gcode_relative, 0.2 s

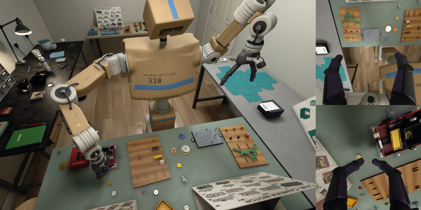R 414 -394 89, -2 0 -100, -91 41 2, 18, tips 0 -18 145, 0 17 146. L 299 282 478, 0 0 -100, 0 -100 0, 126, tips 0 75 146, 0 -74 147. Base. Camera 773 -179 888, -69 13 -71, 20 98 -1

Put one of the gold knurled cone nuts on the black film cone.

T1 G91 G1 X26.0 Y3.3 Z-16.8 A0.2 B-0.8 C-5.5 S22.1
T1 M100 (thumb) 0.0 -5.9 2.4
T1 M100 (index) 0.0 9.9 4.1
T2 G91 G1 X0.1 Y0.7 Z-0.1
